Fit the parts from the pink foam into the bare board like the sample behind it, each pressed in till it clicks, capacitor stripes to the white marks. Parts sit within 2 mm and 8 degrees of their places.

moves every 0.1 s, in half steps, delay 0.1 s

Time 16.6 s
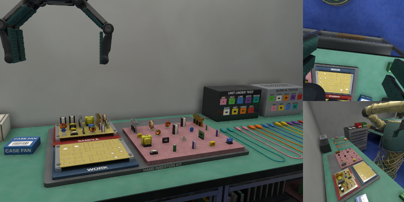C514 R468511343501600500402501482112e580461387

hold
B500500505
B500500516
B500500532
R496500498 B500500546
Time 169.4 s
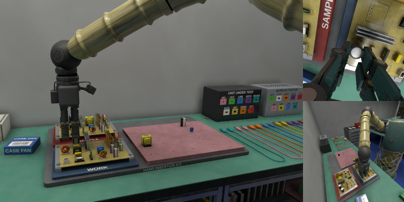C514 R440571430501600500535500406020e544463396

hold
R500502500
R500506500
R500510500
R499512499
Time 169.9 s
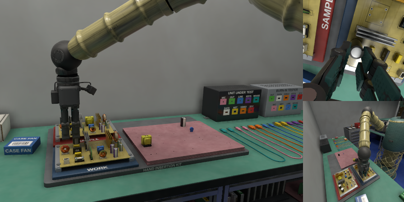C514 R440572430501600500535500406020e544463396

R499512499
R499518499
hold
R500518500
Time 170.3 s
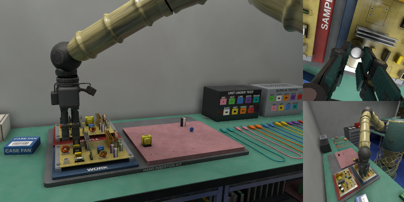C514 R440572430501600501535500406020e543464396

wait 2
R500506500
R499498499
R499496499
hold
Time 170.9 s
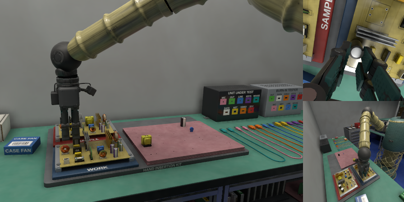C514 R440572430501600500535500406020e544463396

R500504500
R500510500
R500514500
R500514500
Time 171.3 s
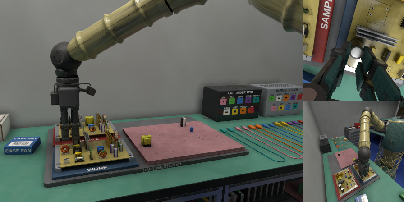C514 R440572430501600500535500406020e544464397

R500514500
hold
hold
hold
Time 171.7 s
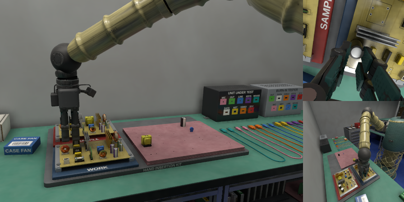C514 R440573430501600500535500406020e543464397

R500504500
R500500500500500500510
R500500500500500500506
hold
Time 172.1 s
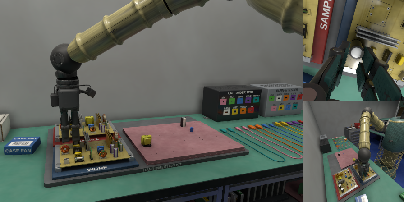C514 R440574430501600500535500406027e544464397

hold
R500494497
R501476499
R503458500
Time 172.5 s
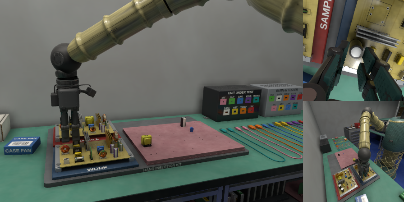C514 R440572430501600500535500406027e544463396

R514458506
R530472513
R559486527
R586494539500500500508
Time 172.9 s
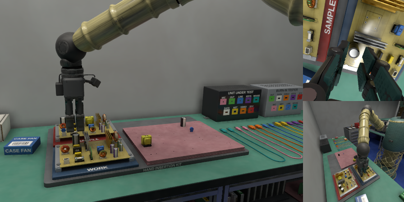C514 R447565433501600500535500406027e551458398

R604498547
R612500550
R616500552e589478522
R616500552
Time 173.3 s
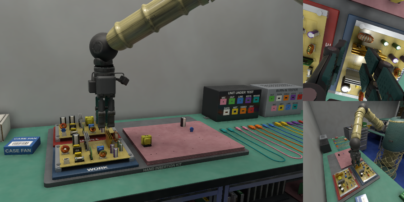C514 R471565444500600500535500406035e571453403

R616498552
R616498552
R614500553
R614500553
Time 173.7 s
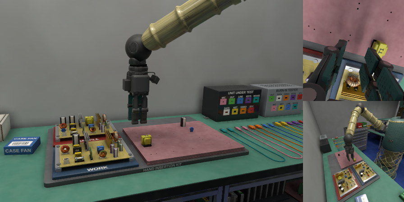C514 R497565456500600500535500406035e592451407

R615500551
R616500552
R615500551
R609506550
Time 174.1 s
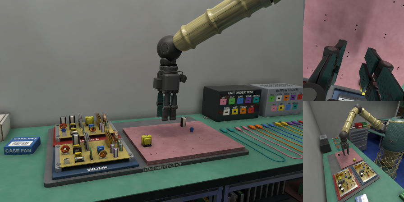C514 R523565468500600500535500406035e612452409

R590522541
R568542531
R539544519
R517534507
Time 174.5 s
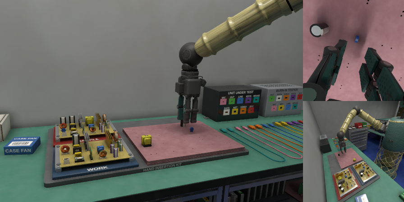C514 R538571475500600500535500406035e622455411

R503516500
hold
hold
hold
hold
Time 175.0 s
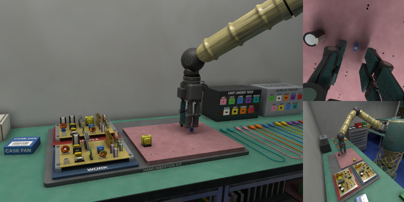C514 R539574475501600500535500406035e622458412

hold
hold
R497498497
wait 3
R500518500500500500488
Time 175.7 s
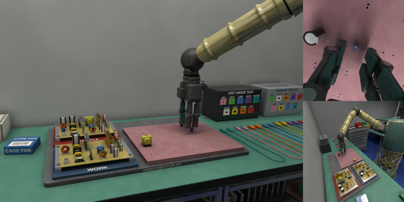C514 R538574475501600500535500406035e622457412

R500534500500500500479
R500528500
hold
hold
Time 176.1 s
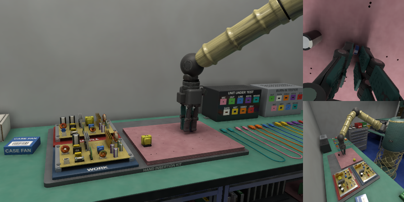C514 R538580475501600500535499406014e621460414

R499498499500500500486
hold
hold
hold
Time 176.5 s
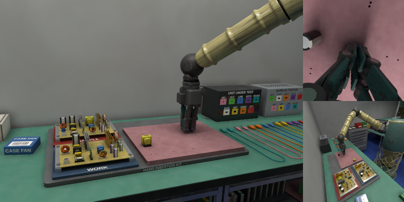C514 R538579475501600500535499406004e621460414

hold
hold
R499476499
R497452497
R488428489
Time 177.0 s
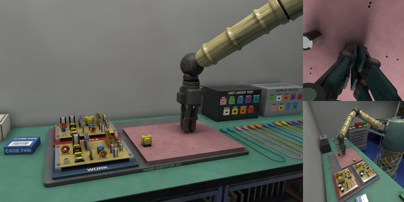C514 R538578475501600500535499406004e621459413

R473420479
R444444461
R420476446
R402496435
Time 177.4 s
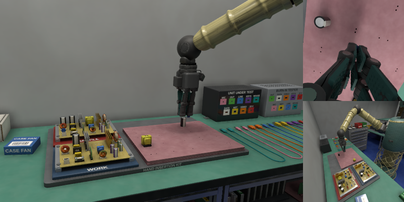C514 R530563469501600500535500406004e616451408

R392500427
R391500423
R390498421
R388500423
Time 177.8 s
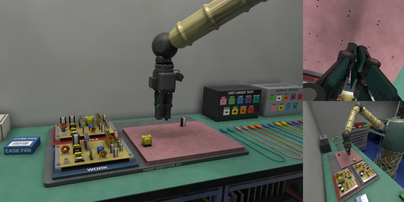C514 R507563453501600500535500406004e598447405

R388500423
R388500423
R390500421
R390500424e407498468
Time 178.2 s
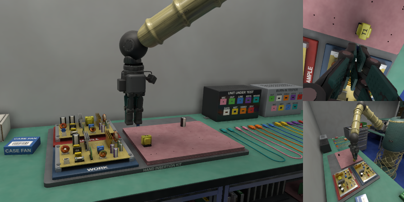C514 R482563436501600500535500406004e578446400

R390498424
R390498424
R392500424
R401504431
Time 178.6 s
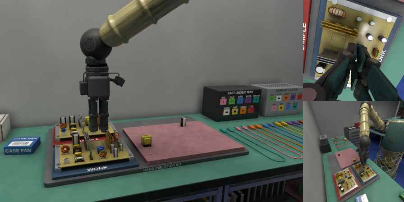C514 R458563419502600500535500406004e557447392

R411512440
R437534457
R463550474
R485548489
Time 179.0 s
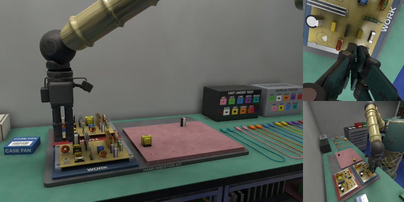C514 R441568407502600500535500406004e543453388

R497534500
R503518500
R501506499
hold
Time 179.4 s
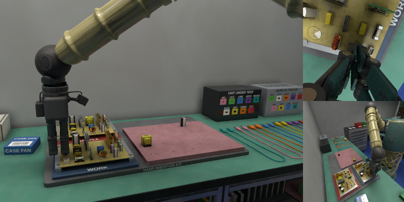C514 R440575407501600500535500406004e542455389

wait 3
R501500501
hold
hold
R501500499
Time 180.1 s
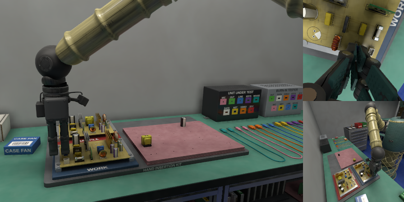C514 R440574407501600500535500406004e542455389

hold
hold
R500502500
R500506500
R500510500
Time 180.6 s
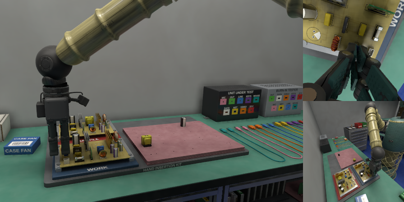C514 R440575407501600500535500406004e542456389

R500512500
R499514499
R499518499
hold
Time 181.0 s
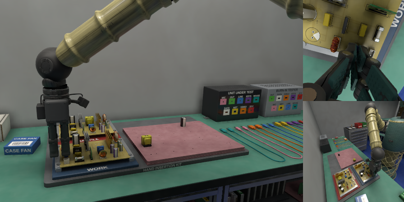C514 R440576407501600501535500406004e541456389

hold
R500508500
R500498500
R499496499
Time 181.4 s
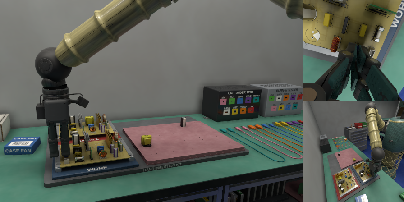C514 R440576407501600500535500406004e542456389

R499498499
R500504497
R500510500
R500512500
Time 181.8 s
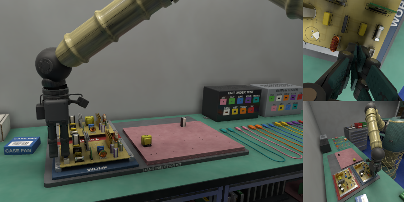C514 R440577407501600500535500406004e541456389

R500512500
hold
hold
R500514500
R500518500
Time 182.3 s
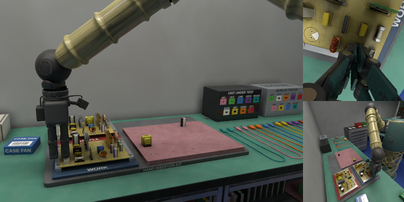C514 R440577407501600500535500406004e541457389

R501518499
R501520499
hold
hold
R501510499
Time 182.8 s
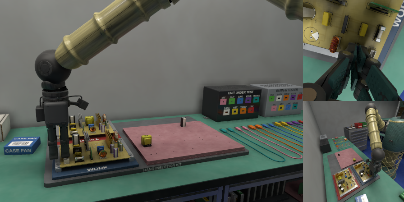C514 R440577407501600501535500406004e541457389

R501502499499500501510
R501500499500500500507
R500498500500500500500
hold
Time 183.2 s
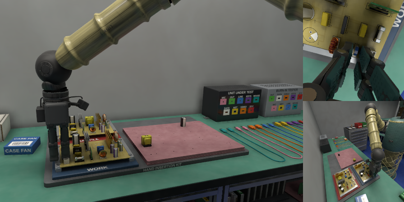C514 R440577407501600501535500406013e541457389

R500494500
R500476500
R503456500
R514446506
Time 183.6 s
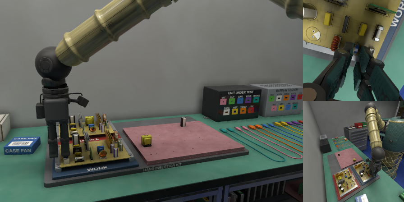C514 R440572407501600500535500406013e543454389

R529452517500500500538
R555472534
R581490549
R600498558e579478529
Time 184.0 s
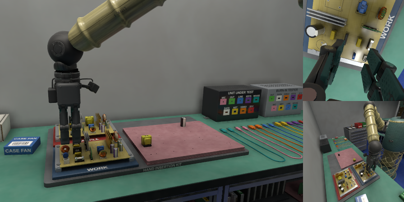C514 R452566414501600501535500406051e554449392

R611500564e588478529
R614500565
R612500566
R611500564
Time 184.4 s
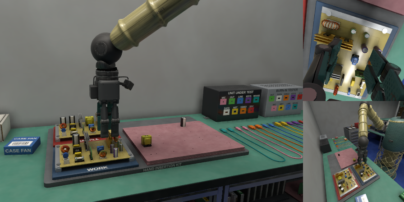C514 R476566428500600500535500406051e574445398

R607500563
R592500552
R570500539
R541506525
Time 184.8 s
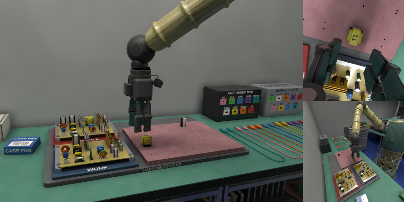C514 R497566440500600500535500406051e592444402

R518516511
R505526503
R501528501
R500516500
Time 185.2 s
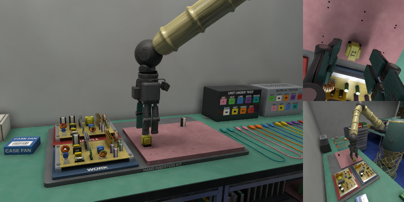C514 R499570442501600500535500406051e593446404

R499504499
hold
hold
hold
hold
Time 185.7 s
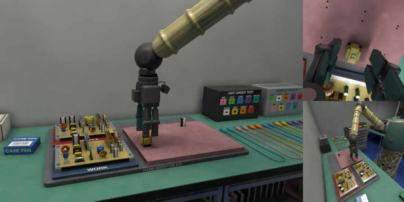C514 R499571442501600500535500406051e592447404

R499518499500500500495
R499536499500500500487
R499530501
hold
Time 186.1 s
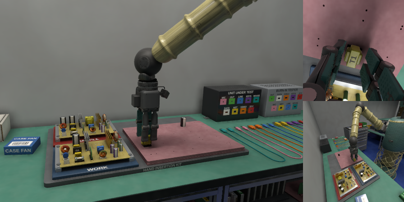C514 R499576442501600500535500406038e590449406

hold
R500498497500500500476
hold
hold
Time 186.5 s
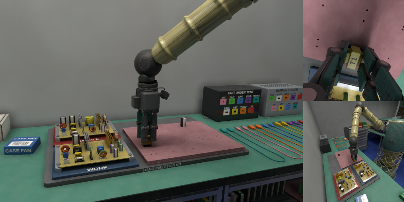C514 R499576442501600500535500406028e590449406

hold
hold
hold
R500478500
R497452500
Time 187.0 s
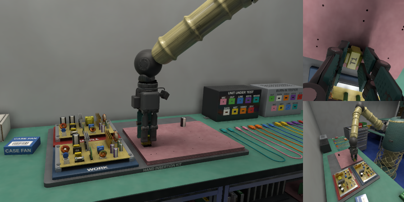C514 R499575442501600500535500406028e591448405

R485422495
R467414490
R436438485
R408472478
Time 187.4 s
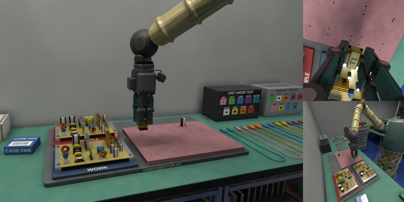C514 R492559440501600500535500406028e589443401

R390494475
R383500473
R397508474
R419518481
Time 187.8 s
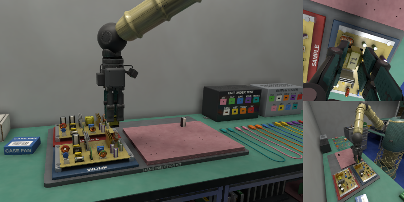C514 R468559434502600500535499406028e569448399

R451540490
R478558496
R494552500
R501536499
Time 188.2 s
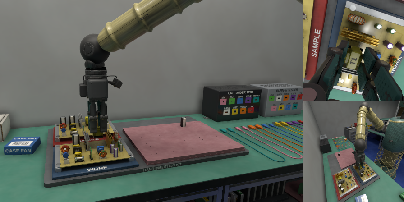C514 R461568433501600500535499406028e562453399

R501516499
hold
hold
R500502500
R499506499
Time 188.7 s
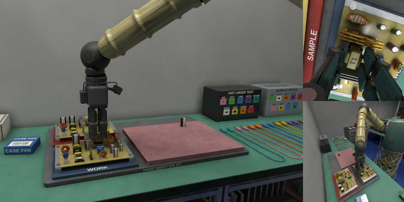C514 R461571433501600500535500406028e560455400

R499510499
R501512499
R501512499
R500510500
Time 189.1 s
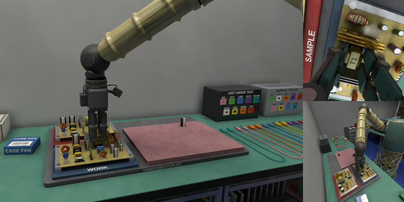C514 R461573433501600500535500406028e560456401

R500510500
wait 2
R500514500
R500520500
R500522500
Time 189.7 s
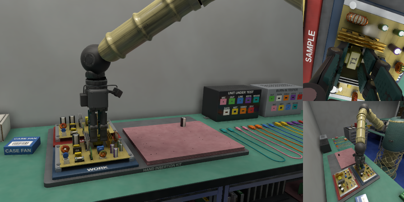C514 R461574433501600500535500406028e560456401

R501524499
hold
hold
R501512499
R501502499500500500510
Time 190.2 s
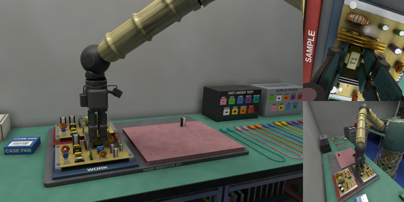C514 R461574433501600500535500406028e560456401

R501500499500500500506
hold
hold
R500496500
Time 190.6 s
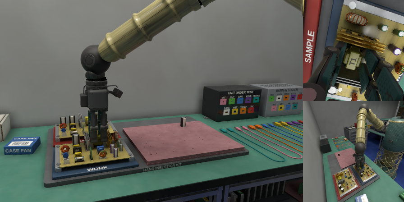C514 R461574433501600500535500406034e560456401

R500478500
R501462501
R511462509
R526476520
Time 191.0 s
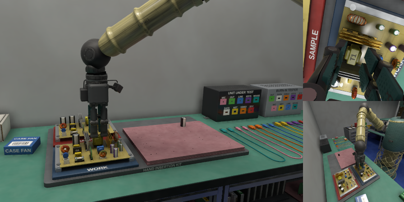C514 R462567433501600500535500406034e562453400

R550490541
R572498559500500500510
R588500572e567498524
R595500576
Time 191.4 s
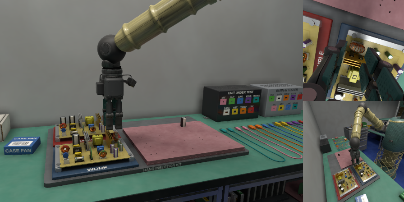C514 R476566445501600500535500406044e574452404

R596498578
R597500579
R597500579
R595500579
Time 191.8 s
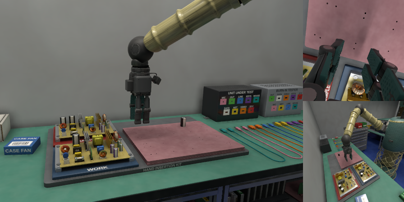C514 R498566463500600500535500406044e591454410

R595500579
R596500578
R596500578
R591500575
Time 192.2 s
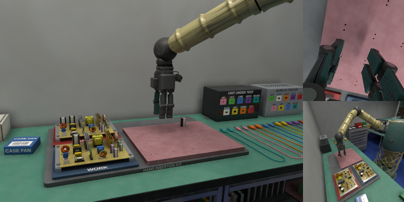C514 R519566480500600500535500406044e606459414

R577504563
R557508546
R532514527
R512520511
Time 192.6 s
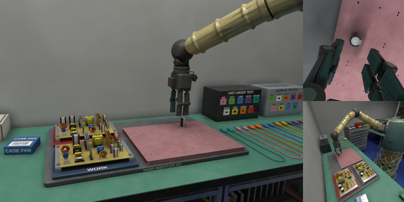C514 R532568491500600500535499406044e613463416

R503514503
hold
hold
hold
hold
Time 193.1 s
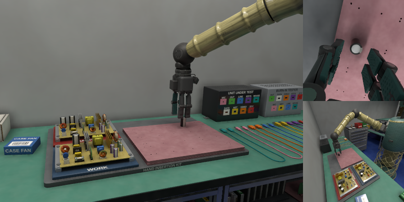C514 R532570492501600500535500406044e613464417

R499500499
R497500497
hold
hold
hold
